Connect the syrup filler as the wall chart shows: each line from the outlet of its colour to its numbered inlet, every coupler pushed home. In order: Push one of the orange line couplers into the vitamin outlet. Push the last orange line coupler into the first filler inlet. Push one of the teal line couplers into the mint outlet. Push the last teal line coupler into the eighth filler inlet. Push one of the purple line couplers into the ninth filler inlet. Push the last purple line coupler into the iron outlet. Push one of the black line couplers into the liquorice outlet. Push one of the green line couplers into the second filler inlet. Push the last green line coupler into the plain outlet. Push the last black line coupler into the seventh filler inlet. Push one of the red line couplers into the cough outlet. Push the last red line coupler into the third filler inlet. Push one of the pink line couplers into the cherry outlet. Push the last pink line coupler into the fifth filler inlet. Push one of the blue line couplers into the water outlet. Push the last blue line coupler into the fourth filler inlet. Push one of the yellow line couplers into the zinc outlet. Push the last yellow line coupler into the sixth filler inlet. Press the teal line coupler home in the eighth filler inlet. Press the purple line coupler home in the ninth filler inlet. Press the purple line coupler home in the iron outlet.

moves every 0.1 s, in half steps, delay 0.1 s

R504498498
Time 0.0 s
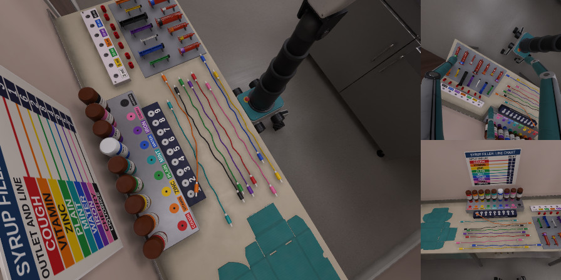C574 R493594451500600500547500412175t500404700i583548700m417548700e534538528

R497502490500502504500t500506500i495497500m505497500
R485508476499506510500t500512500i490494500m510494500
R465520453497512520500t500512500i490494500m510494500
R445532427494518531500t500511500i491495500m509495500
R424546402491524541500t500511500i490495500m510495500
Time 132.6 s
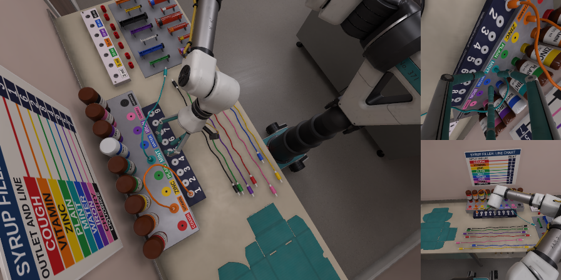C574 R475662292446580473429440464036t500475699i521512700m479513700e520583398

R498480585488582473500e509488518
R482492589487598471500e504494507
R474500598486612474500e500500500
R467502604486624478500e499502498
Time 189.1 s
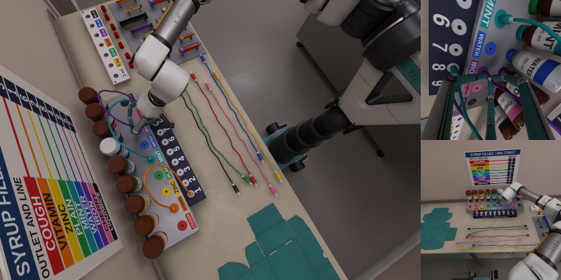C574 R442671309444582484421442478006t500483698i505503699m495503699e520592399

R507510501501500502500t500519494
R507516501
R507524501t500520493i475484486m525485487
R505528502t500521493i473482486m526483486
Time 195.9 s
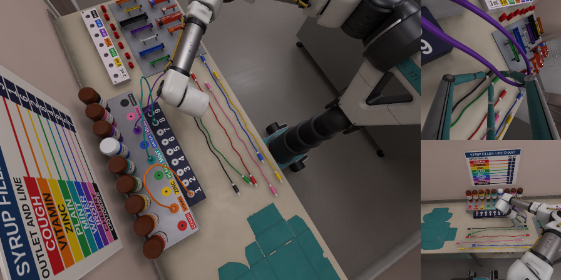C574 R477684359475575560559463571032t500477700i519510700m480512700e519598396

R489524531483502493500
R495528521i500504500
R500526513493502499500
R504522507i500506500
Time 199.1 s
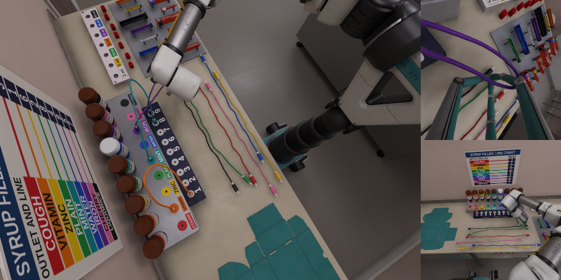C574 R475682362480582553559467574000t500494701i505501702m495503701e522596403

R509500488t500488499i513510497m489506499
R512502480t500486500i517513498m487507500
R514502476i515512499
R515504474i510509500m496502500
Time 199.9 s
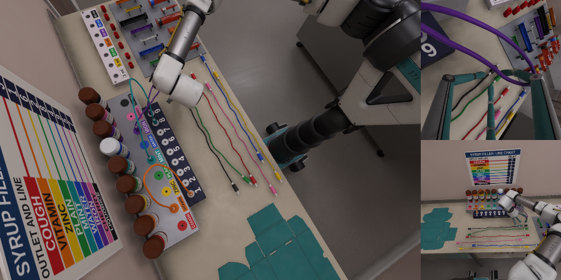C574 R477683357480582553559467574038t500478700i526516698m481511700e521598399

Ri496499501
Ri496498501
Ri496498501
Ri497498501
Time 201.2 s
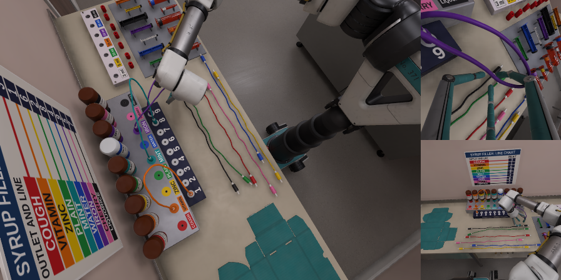C574 R476682354474585545560478577031t500478700i518511700m481511700e523597404

R499422485432494546500i501500499
R508412493437494543500i501501499
R518410504447494536500
R525412516462496527500
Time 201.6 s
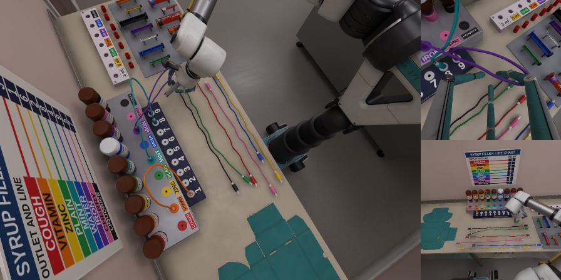C574 R473672350453587514558519579030t500478700i518508699m481511700e535594423

R531418529477498517500i502506501
R536422537i504510502
R539428543i508515502
R540432544i513520503
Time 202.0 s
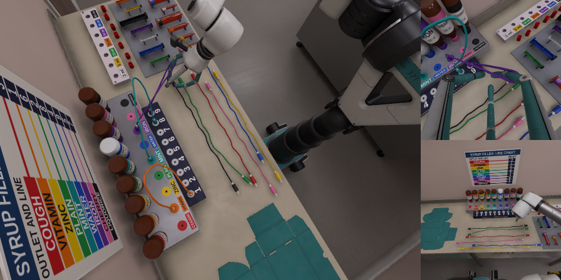C574 R476659350444583498552537577023t500478700i509498697m481511700e548591436

R537438544i517523503
R533448539i520527504
R525460525i510510501
R507484505i498494500
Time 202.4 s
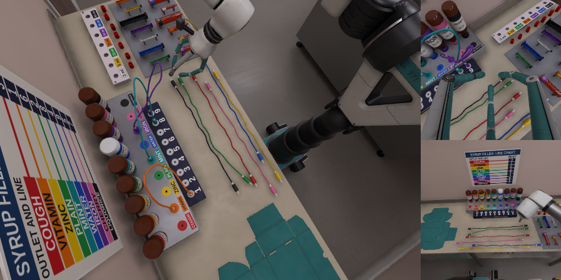C574 R481651356443582499553538576037t500478700i523519700m481511700e554590441

R500494496500500500500i494490499
hold
Ri497497500
hold
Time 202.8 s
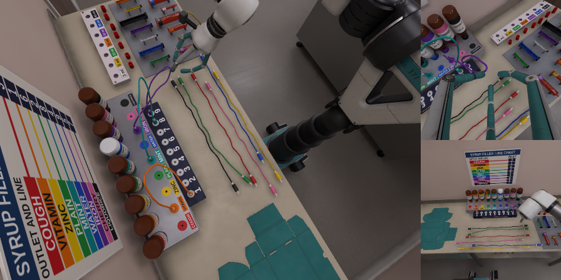C574 R481649357443582498553539575033t500478700i520512699m481511700e554590441

hold
hold
R513500507
R522504515
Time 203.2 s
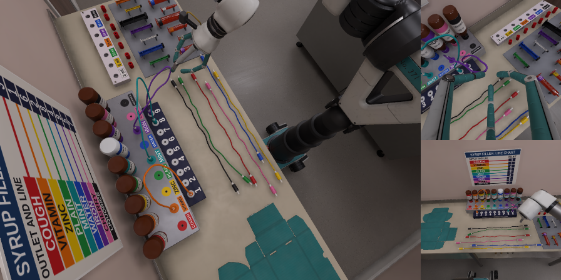C574 R481649357443582498553539575032t500478700i520512700m481511700e554590441

R535520527505502497500
R545538533513502495500
R541560530524504489500
R534578520535506485500
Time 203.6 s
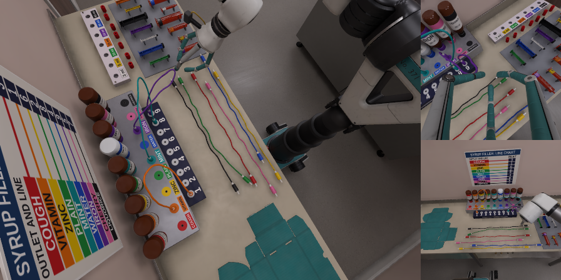C574 R486653362444583502554535576032t500478700i520512700m481511700e557590443

R515592508546508480500
R498602496556508477500e379522397
R481602485562510476500
R469598476565510474500
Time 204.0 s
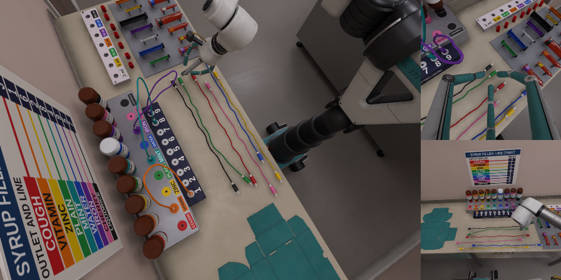C574 R489666365452585520559515580032t500478700i520512700m481511700e546592435

R457586466564510475500
R448574458560508477500
R446552454553508480500
R452532458543506483500e437520359
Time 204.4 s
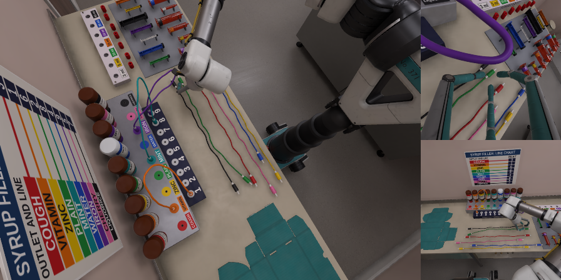C574 R483680363465579550562480575032t500478700i520512700m481511700e526598410

R465514469530504488500e460502401
R478502480518502495500e477492435
Re489492467
hold
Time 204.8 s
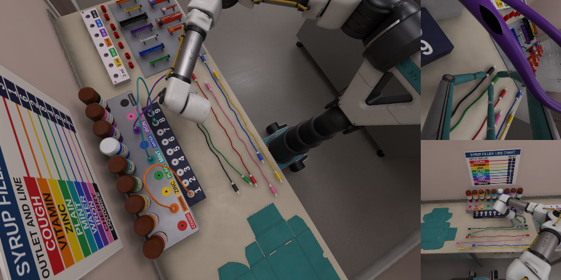C574 R477684358473570566562460567032t500478700i520512700m481511700e518600391

hold
hold
hold
R499498507
R495500516
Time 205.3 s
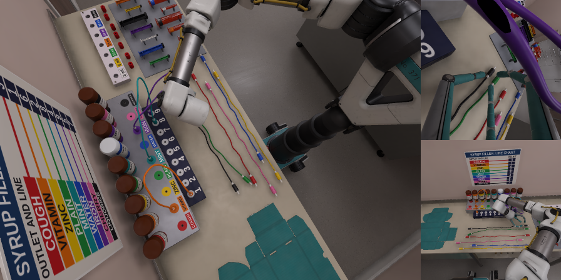C574 R476684358473569567562459567032t500478700i520512700m481511700e517599389

R489506531497502499500
R485514540
R484522543497504499500
R487528534497502499500
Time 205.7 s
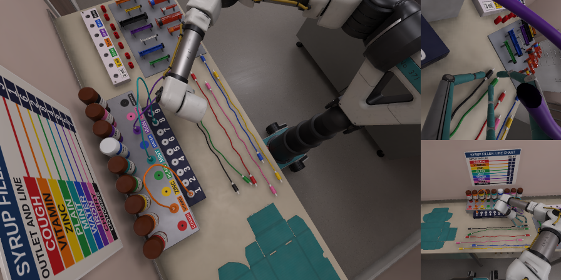C574 R475685361473570567563460567032t500478700i520512700m481511700e518599392

R494530522
R499530510
R502526504
R502520499
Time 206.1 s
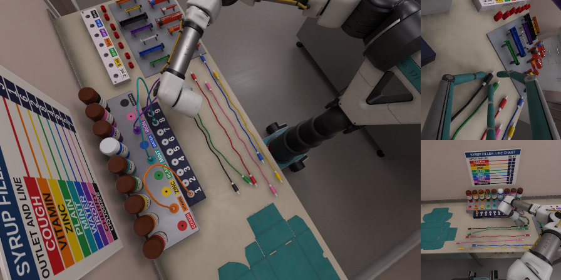C574 R473690366474570566563460567032t500478700i520512700m481511700e519601394

hold
Rt500500501i497498500m503499500
Rt500502501i495497500m504497500
Rm504497500
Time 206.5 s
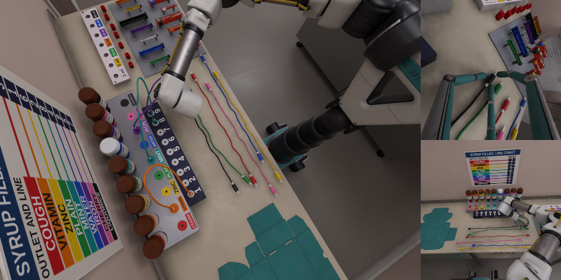C574 R472691366474570566563461567028t500482698i519511700m482512699e519602393

Rt500501502i495497500m504497500
Rt500501501i495497499m503497500
R505504504t500497501i495497500m500499500
Ri496497500m499499500
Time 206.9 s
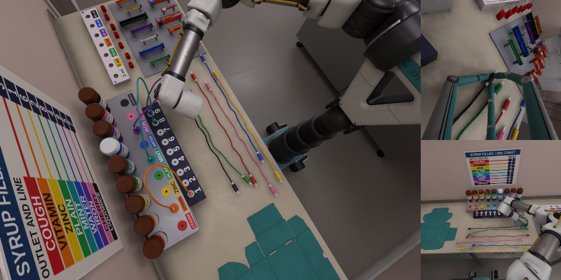C574 R472692365474570566563461567016t500488699i512507700m487509700e519602393

Ri496498500
Rt500501500i496498498m505496498
Rt500505499i491495496m509493497
hold
R504498500t500505499i490494496m509494497
R504494500t500506498i488494495m510493496
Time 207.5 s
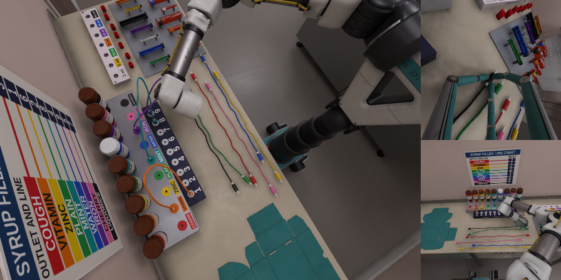C574 R473692366474570566563461567013t500488698i511506699m488508699e519602394

R505484497
R506472494t500509497i487493495m512492495
R507460492t500510496m513491494
R508452489t500508497i496497499m510492495
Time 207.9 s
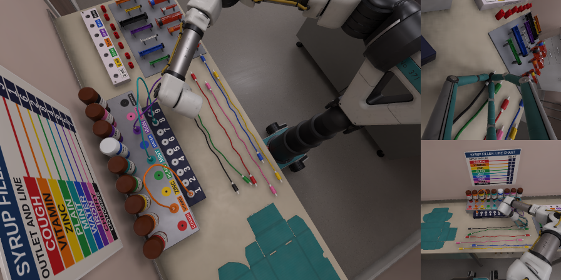C574 R473690365474570566563460567009t500488698i505503697m489508699e519601394

R508454489
R506462490m510491496
R505474493m509491496
hold
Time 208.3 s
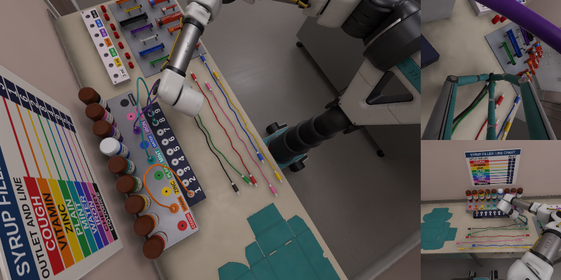C574 R474684364474571566563460567009t500488698i506503697m489508699e519599394

hold
Rt500507498i493496497m510492496
hold
hold
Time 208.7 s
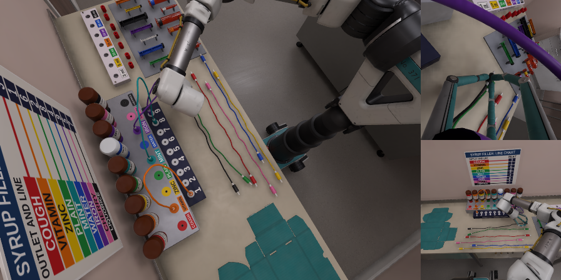C574 R474683364474570566563460567009t500488698i506503697m489508699e519598394

R504484503492504507500
R504470507482510512500
R504446516465518523500
R502428524448528530500
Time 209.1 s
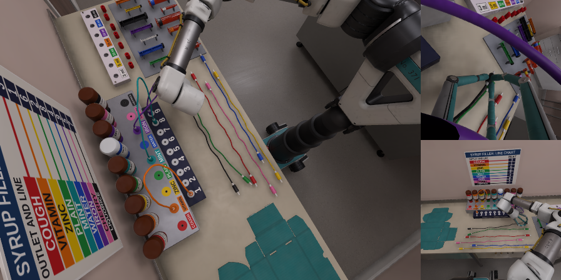C574 R474681364474573563566466567009t500488698i506503697m489508699e521597399

R495418528430540538500
R487420530414550542500
R474436528401562540500t500508497i491495496m512491495
R462456527393568533500t500508498i492496497m511492496
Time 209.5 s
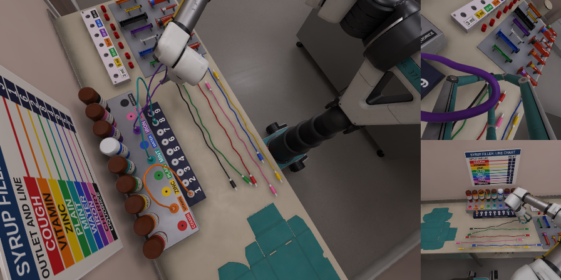C574 R472670367468586539582504557009t500488698i506503697m489508699e533592421

R451476522387574522500t500509497i490495496m513491495
R439486517386574512500t500510497i489494496m515490494
R431492510389572501500t500511496i488493495m516489493
R423494501396566492500
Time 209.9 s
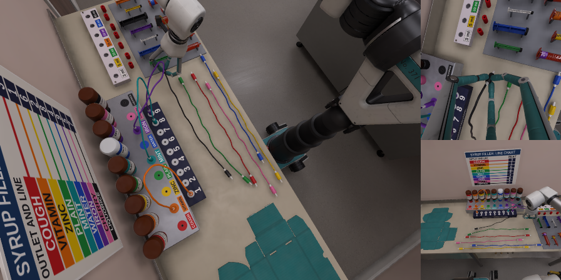C574 R466668367466594503593533516008t500488698i505503697m489508699e546592434

R412496484409556488500
R405496467426546485500
R404498448449532489500
R408500431467520493500e436518444
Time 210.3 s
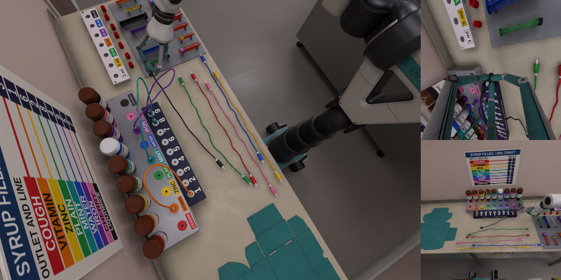C574 R451667362467587464592521467008t500488698i505502697m490508699e548594436

R419504421t500509497i491495496m512490494
R428506416491506500500t500507498i493497497m510492496
R436510419
R445512423
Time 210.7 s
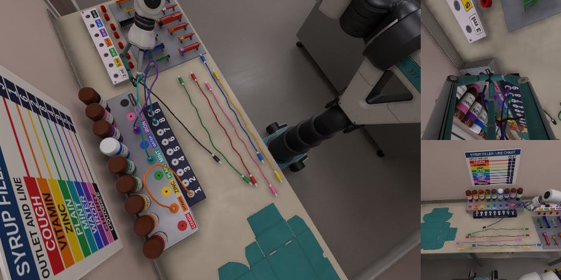C574 R439668352467584457590515459008t500488698i505502697m490508699e540596429

R454510436
R465506448
R477500465
R489498479
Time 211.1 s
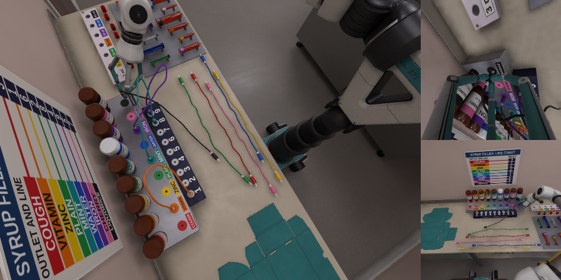C574 R430670340466584457590515458008t500488698i505503697m490508699e531598417

hold
hold
hold
hold
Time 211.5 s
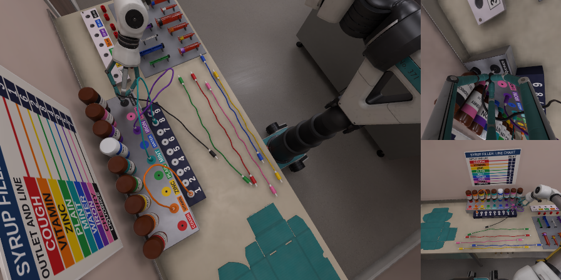C574 R429670338466583457590515458008t500488698i505503697m490508699e530598416

hold
hold
hold
hold
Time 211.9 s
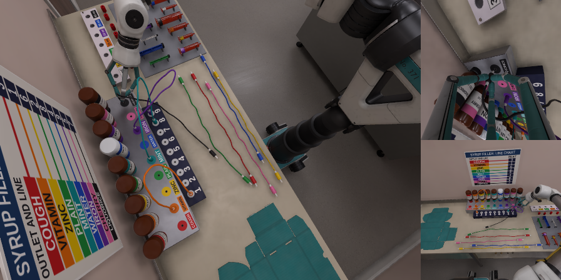C574 R429670338466583457590515458008t500488698i505503697m490508699e530598416

hold
hold
hold
hold
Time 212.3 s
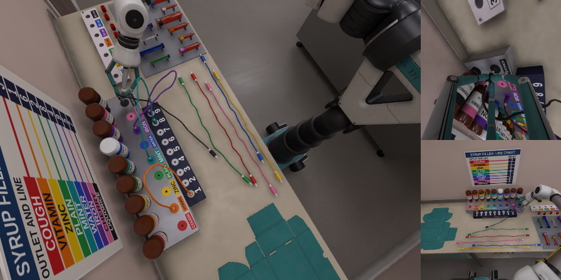C574 R429670338466583457590515458008t500488698i505503697m490508699e530598416

hold
hold
hold
hold
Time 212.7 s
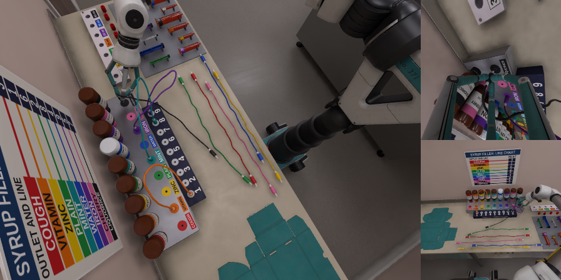C574 R429670338466583457590515458008t500488698i505503697m490508699e530598416

hold
hold
R504502498499508494500
R504508498497514490500
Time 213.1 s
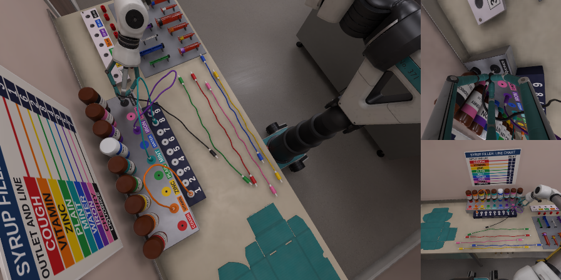C574 R429670338466583457590515458008t500488698i505503697m490508699e530598416

R504512498497514490500
R504512498
R504512498
R504510498
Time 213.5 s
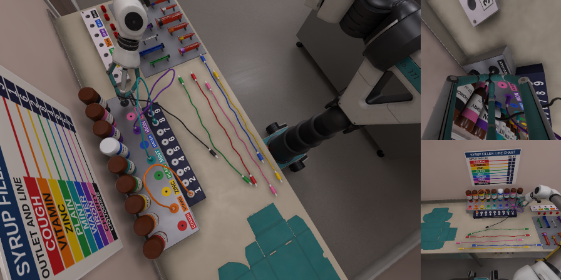C574 R429672338467584458587510452008t500488698i505503697m489508699e529599415

hold
hold
hold
Rt500509497i491495497m512491495
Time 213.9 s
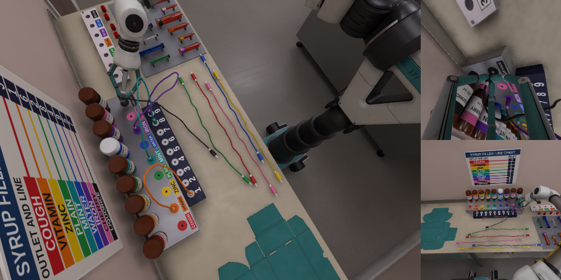C574 R429673338467584458587510452008t500488698i505503697m489508699e529599415

Rt500510497i490494496m514490494
R502504499t500517494i482490492m522485490
R502512499t500519493i479488490m525484488
R502514499t500520492i478488489m525483487
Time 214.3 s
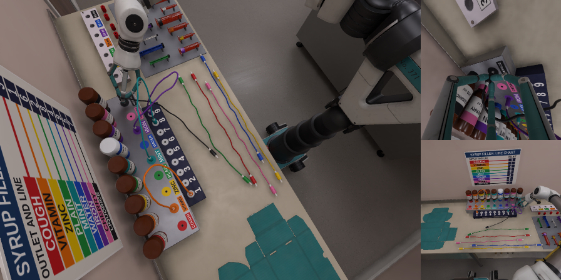C574 R429673338467584458587510452007t500488698i505502697m490508699e529599415

hold
Rt500516494i482490491m522485489
Rt500506498i495497498m510492495
Rt500495501i509505502m497499500
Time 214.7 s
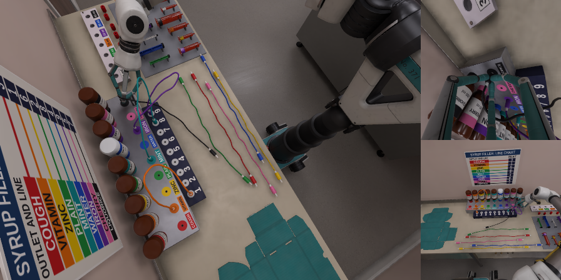C574 R429675339467584458587510452007t500489698i504503696m490508699e529600415

Rt500492502i513507503m494501501
Rt500492502i514508503m493501501
Ri507504501m494502500
Rt500499500i501501500m496501500
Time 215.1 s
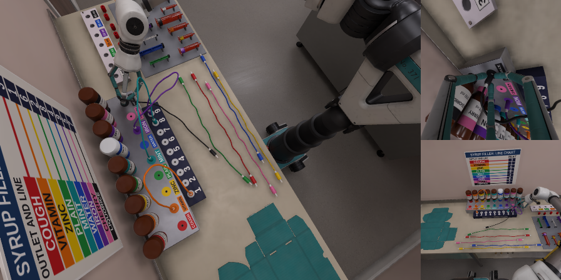C574 R429676338467585458587510452024t500481699i516509699m485509700e529600414

Rt500501500m498501500
hold
hold
R504492498502496504500
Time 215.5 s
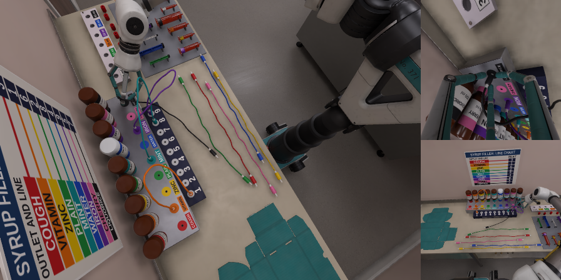C574 R429676338467584458587510452027t500481700i517510699m482510699e529600415

R503488496504488507500m500500501
R499482494509476513500
R497478490514464517500t500501500
R496476488516460521500t500502499i499499500m503499499
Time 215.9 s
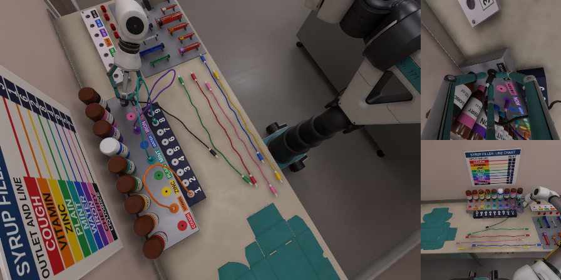C574 R428674338467584458590515459027t500481700i517510699m482510700e529600414

R497478490515462519500t500507498i493496498m508496497
R498482492512472514500t500503500i499499500m503499499
Rt500503501i497498501m503498501
Rt500502501i502501501
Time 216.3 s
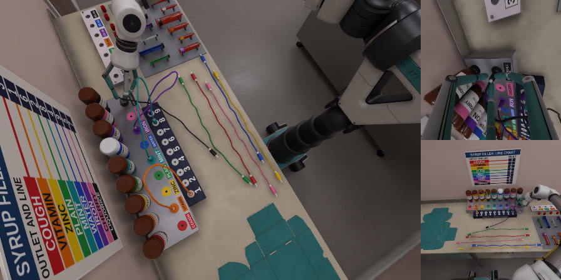C574 R427672337467584458594526478017t500486699i515509699m488507698e528600413

R505494497501498502500t500504500m502498501
R505496497t500505500m504498500
Rt500505500m504498500
Rt500505500m501500500
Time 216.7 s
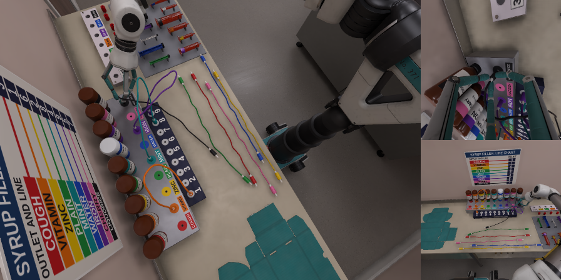C574 R427671337467584458594527480014t500490699i517509700m491505700e528600413

Rt500505500
Rt500506497i491495497m509495496
Rt500514494i480489493m520488492
Rt500521490i471483487m529483485
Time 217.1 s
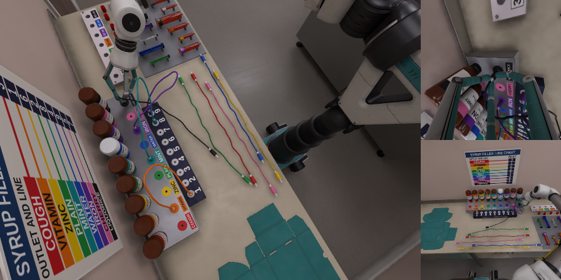C574 R427671337467584458594527480010t500494700i516509700m492505700e528600413

Rt500515494i479489492m520488491
R504502498t500516493i477487490m522488489
R504508500t500518492i474486489m525486487
R505516502t500516494i477487491m522488489
